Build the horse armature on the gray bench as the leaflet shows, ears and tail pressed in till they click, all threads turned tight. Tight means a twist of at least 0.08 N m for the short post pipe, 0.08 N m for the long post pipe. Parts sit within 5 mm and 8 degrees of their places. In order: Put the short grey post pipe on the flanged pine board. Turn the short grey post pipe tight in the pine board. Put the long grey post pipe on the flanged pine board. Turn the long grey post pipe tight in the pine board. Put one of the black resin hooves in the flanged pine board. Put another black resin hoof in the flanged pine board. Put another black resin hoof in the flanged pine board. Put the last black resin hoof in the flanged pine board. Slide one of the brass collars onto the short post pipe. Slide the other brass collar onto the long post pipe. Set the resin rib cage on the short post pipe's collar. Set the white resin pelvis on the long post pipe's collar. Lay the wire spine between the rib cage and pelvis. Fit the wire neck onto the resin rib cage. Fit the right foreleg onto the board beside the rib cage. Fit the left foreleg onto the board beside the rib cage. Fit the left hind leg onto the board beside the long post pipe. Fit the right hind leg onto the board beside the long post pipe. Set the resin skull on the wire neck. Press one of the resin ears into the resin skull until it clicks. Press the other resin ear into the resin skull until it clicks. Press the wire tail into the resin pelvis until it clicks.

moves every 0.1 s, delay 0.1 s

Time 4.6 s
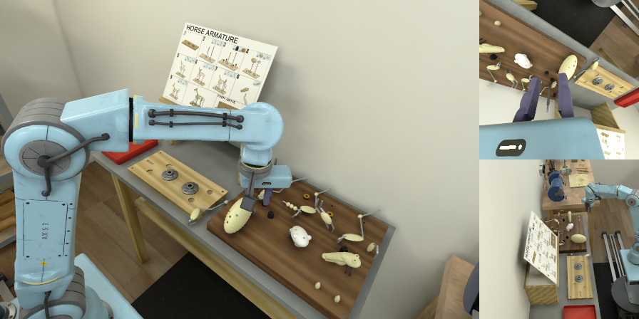C537 R512615363499600500400499491029e437558336

R511517560500485499500
R512518560500485499500
R511517559501485500500
R511517560501485500500
R512517559500485500500
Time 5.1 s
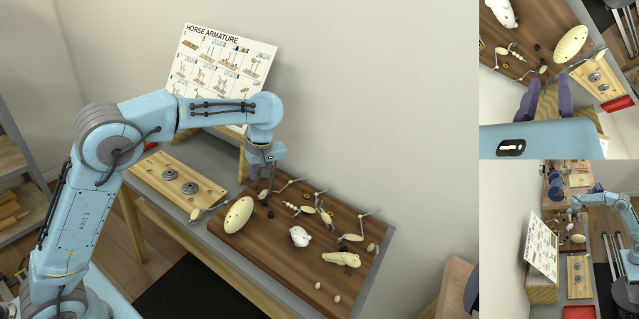C537 R517624395500600500407499463029e450567351

R511518560500485500500
R511517557501485500500
R510516552501486499500
R508516540500490499500
R505516528500493500500
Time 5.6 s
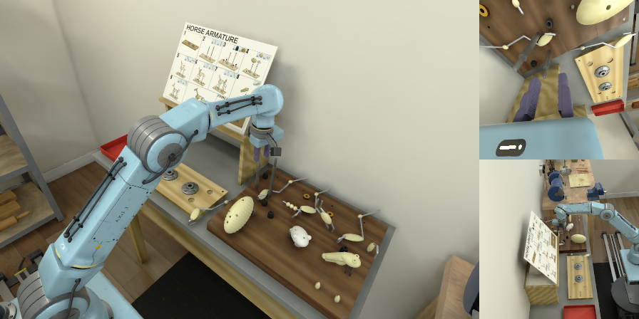C537 R522634429500600500422500437029e465588374

R504517515501496500500
R502518507
R501511502
R500504501500500500500
hold
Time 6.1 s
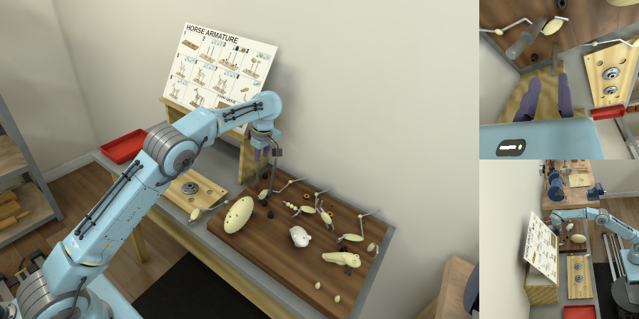C537 R523641436500600500425500434029e467592377

hold
R500510499
R500521499
R501528500
R501530500500500499490
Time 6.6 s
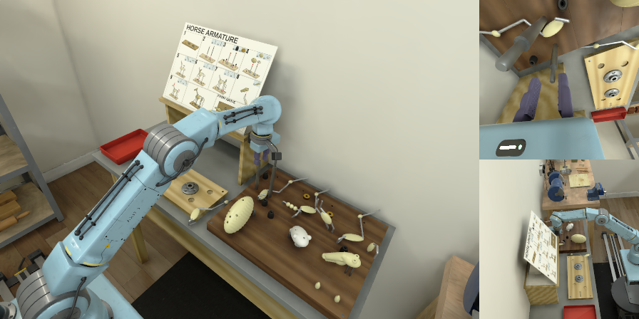C537 R523647435500600500425500434029e467592377

R502525500
R502517501
R501509501
R500503500
hold
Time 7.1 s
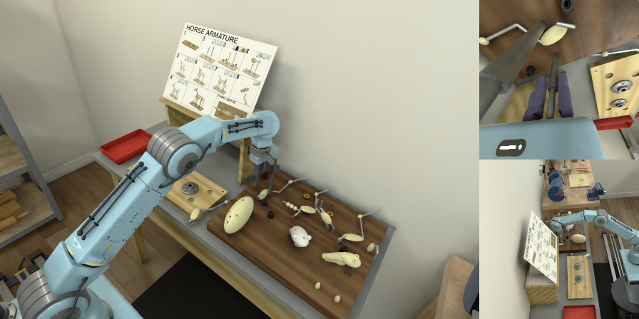C537 R524657436501600500425500433019e468594378

R500499500500500500480
R500500500
hold
hold
hold
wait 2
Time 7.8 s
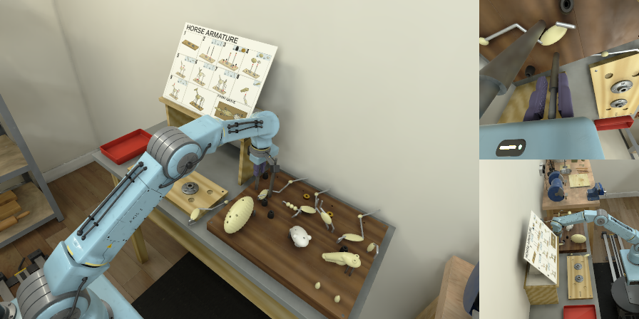C537 R524657436501600500425500433015e468594378

hold
hold
hold
R500490500
R500480500
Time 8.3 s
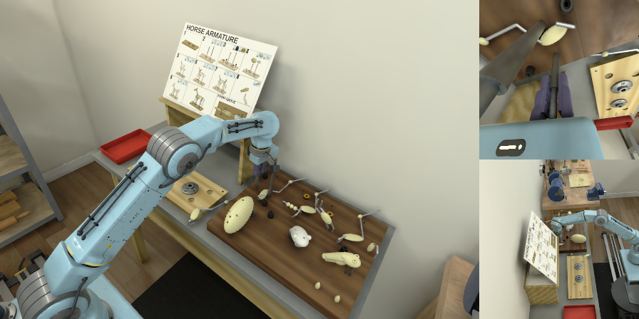C537 R524657436500600500425500433012e468594378

R500473500
R500472500
R498475497
R493482493
R486490486500499500500
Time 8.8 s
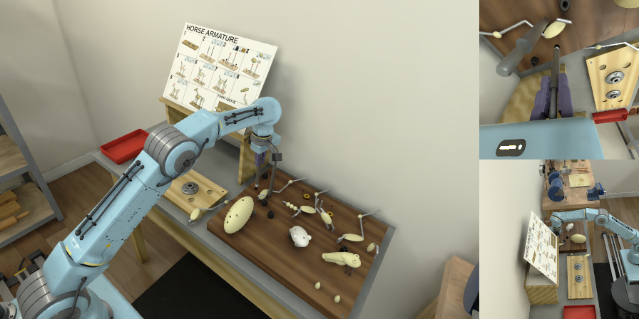C537 R523644435501600500425501434012e466590376

R478497479500498500500
R471499473500498500500
R466499473500496500500
R463499482499492500500
R461499494499488500500
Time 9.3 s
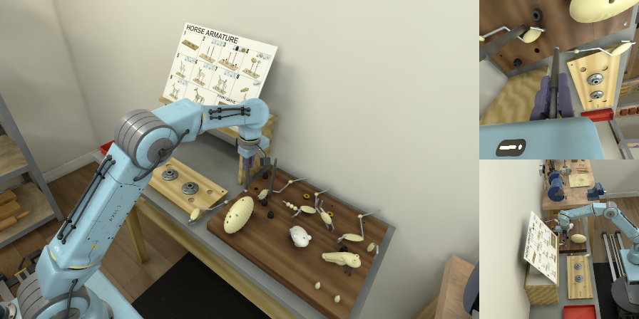C537 R509642422501600500429501429012e454573363

R460500509500483500500
R457500519500478501500
R453499527500474500500
R449500532500471500500
R448500533500470500500
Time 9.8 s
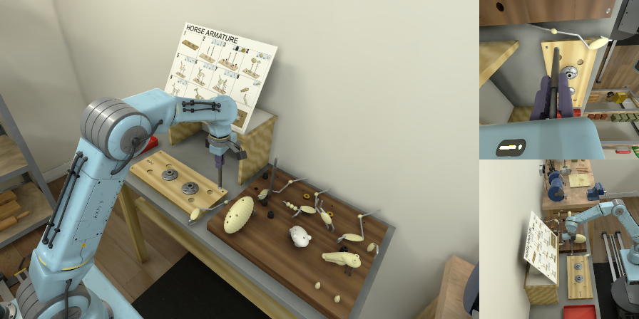C537 R488642428501600500457500410012e446569362

R448500534500469501500
R449500533500470500500
R448500532501471500500
R451500530501473500500
R457501528500475500500
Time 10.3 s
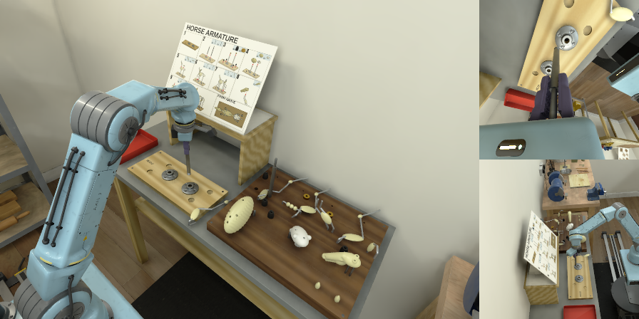C537 R456642446501600500518500402012e438570370

R467503522500481501500
R476506515500486501500
R488511507500492500500
R494515504
R498510501500499500500
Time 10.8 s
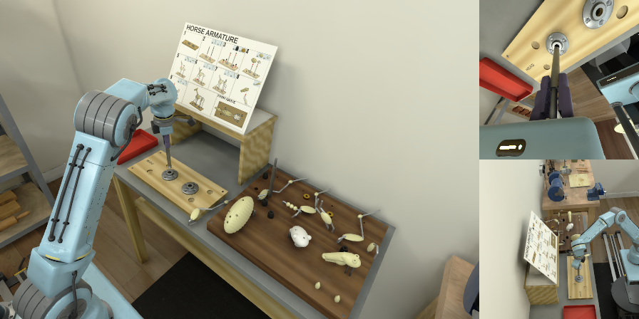C537 R442645454501600500544500410012e436573376

R499503500
hold
hold
R501500500
R501502499
R501504499
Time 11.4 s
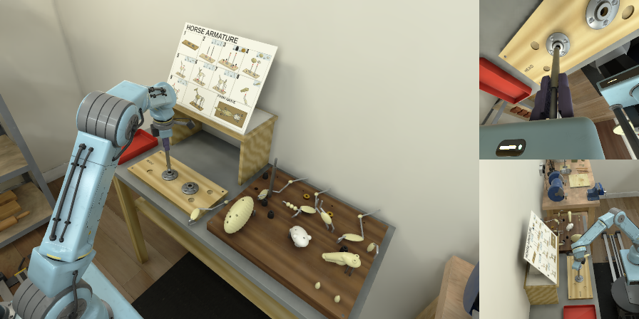C537 R442648454501600500545500411012e437573377

R500505499
R500504499
R500504499
R500504500
R500505500
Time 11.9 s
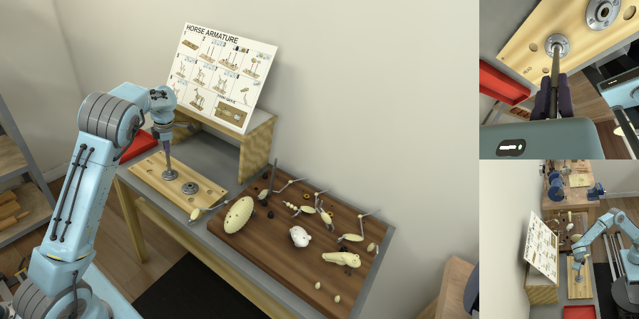C537 R442651454501600500545500411012e437574377

R500504500
R500500500
hold
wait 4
R500500501500504500500
R498500500500522500500
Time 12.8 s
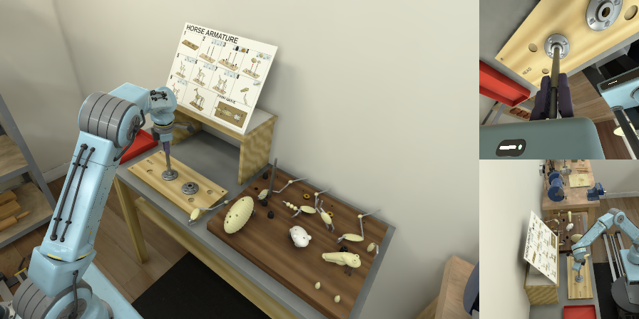C537 R442652454501600500545500411012e437574377

R497500500500541500500
R497500501500551500500
R497500501500551500500
R497500502500553500500
R497500502500554500500
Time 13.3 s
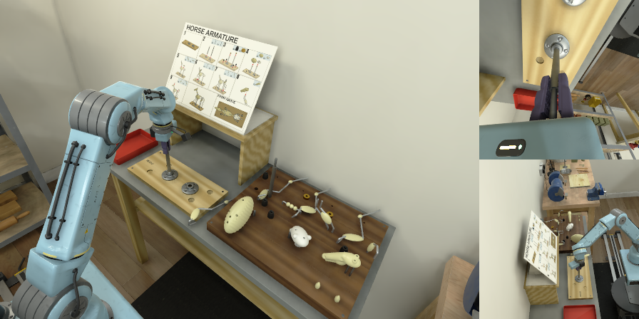C537 R441652453501600500475500403012e432573378

R497500502500554500500
R497500503499554500500
R498500503499555500500
R498500503500553500500
R499500504500554500500
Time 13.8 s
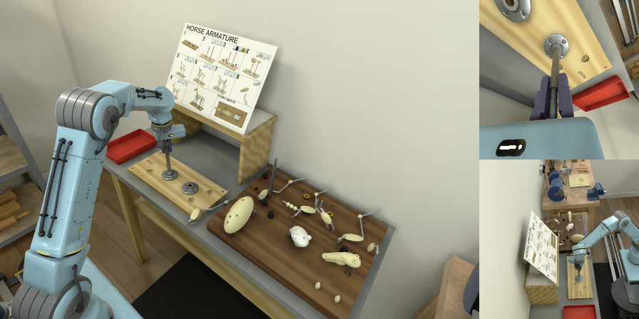C537 R440652455501600500402501482012e423573381

R499500504500554500500
R500500503500554500500
R500500503500554501500
R501500503500555501500
R501500503500554501500
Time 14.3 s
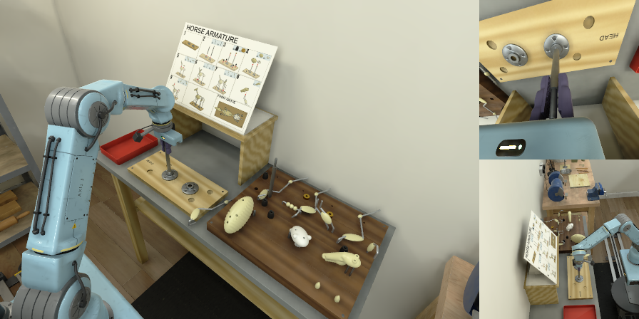C537 R440652456501600500427501568012e418574383

R501500502500554501500
R501500502501555500500
R502500501501555500500
R502500501501554501500
R501500500501554500500
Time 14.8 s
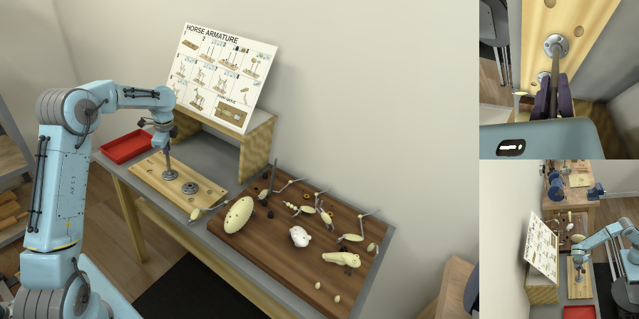C537 R442652456501600499531500595012e410576387

R501500500501554500500
R501500500501554500500e482506507
R500500499501553500500
R500500500501537500500
R499500501501514499500
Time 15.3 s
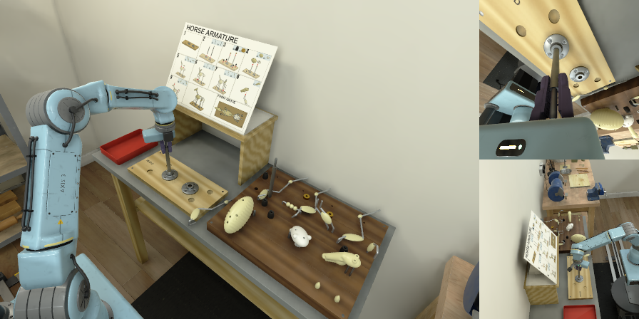C537 R443652455500600499597500526012e402579390

R499500502501502499500
hold
R499500502501499500510
R500500502501499500509
R500500502501498500500
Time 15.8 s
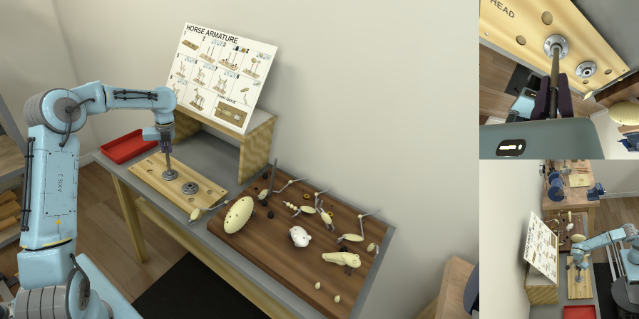C537 R443652455500600499598500520014e401579390

R501500502500481499500
R501501503500460499500
R500501503500448500500
R498500503499445500500
R496499503499445500500
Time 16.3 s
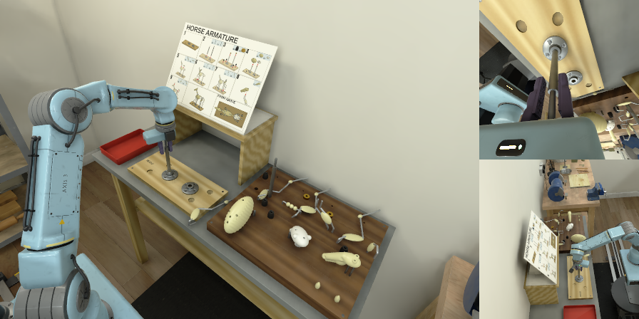C537 R443652457501600500568499573021e408577388

R496500502500446500500
R496500501500446500500
R496500500500446500500
R495500499500446500500
R496500498499446500500
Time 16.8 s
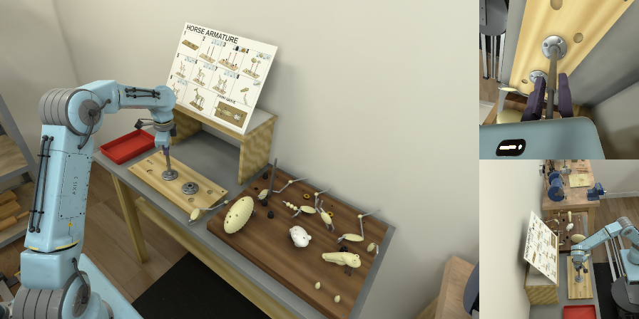C537 R440652457500600500472500596021e415575385

R496500498499446500500
R497500497500445500500
R498500496500447500500
R499500495500445500500
R499500495500446500500
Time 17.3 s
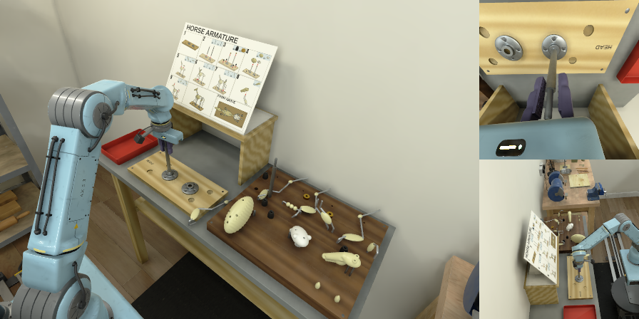C537 R439652456500600499406500535021e421573382

R500499495500446500500
R501500496500446500500
R503501496500446500500e509499494
R503500496501447500500
R503499497501448500500
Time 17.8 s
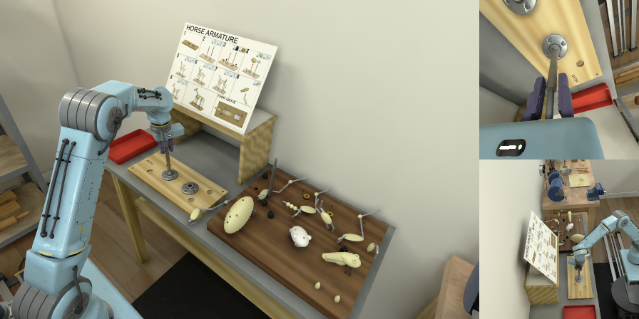C537 R439652453501600499429500430021e429573379

R505499498500448500500
R505500499500447500500
R504500500500448500500
R504500500500449500500
R503501502500460500493
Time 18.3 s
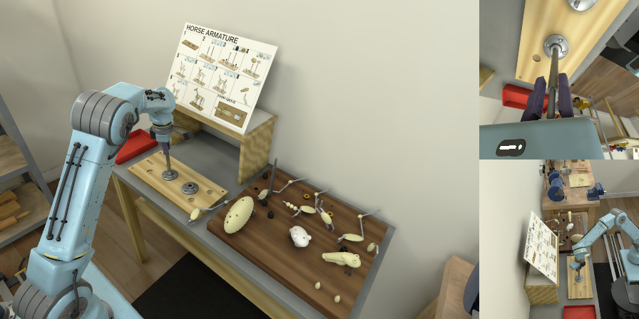C537 R441652453501600500510499400021e435573377

R501501503500481500500
R499500502500495500481
hold
hold
hold
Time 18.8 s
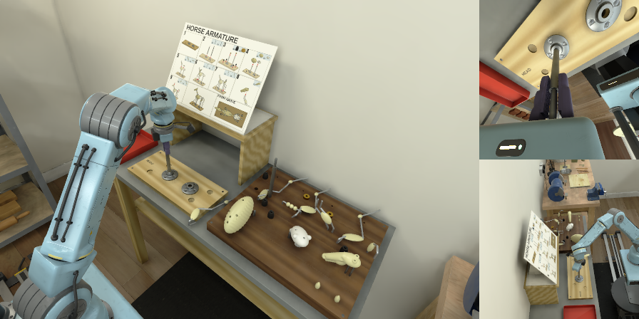C537 R442652454501600500546499411013e437574377

R499500501500512501500
R498500500500533501500
R497500500500547500500
R496500501500552500500
R496500501500553500500
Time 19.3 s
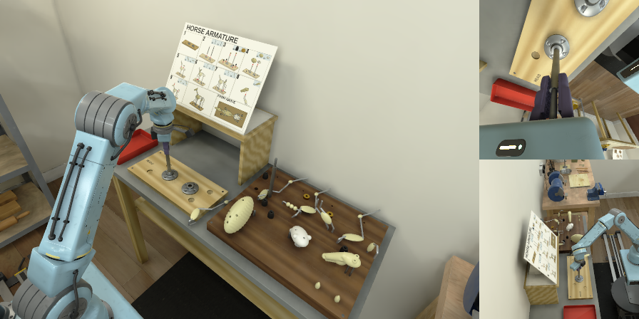C537 R441652453501600499505499400012e434574378

R496500502500554500500
R497500503500554500500
R497500503500555500500
R497500503500555500500
R498500504500555500500
